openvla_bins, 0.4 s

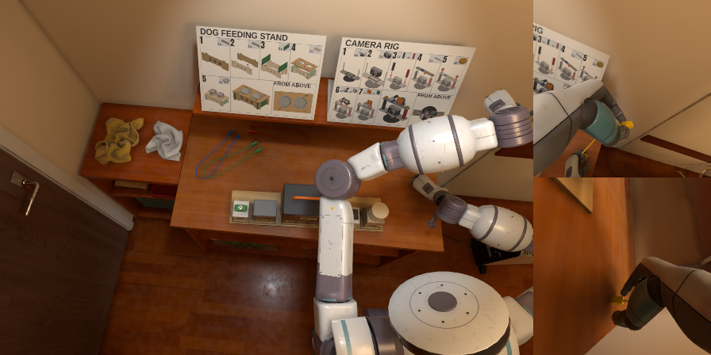R 689 26 1484, 47 -12 88, -67 -69 27, 22, tips 22 29 153, 22 88 155, 9 54 93. L 734 -186 1017, 75 17 64, 29 78 -55, 0, tips 22 -44 153, 24 -72 155, 9 -56 79. Base. Camera 2181, 1 -38 -93

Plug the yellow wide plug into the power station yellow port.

128 128 128 128 128 128 47 128 128 128 128 128 128 128 128 128 128 128 128 128 128 128 1 128 128 128 128 128 128 128 128 128 128 128 128
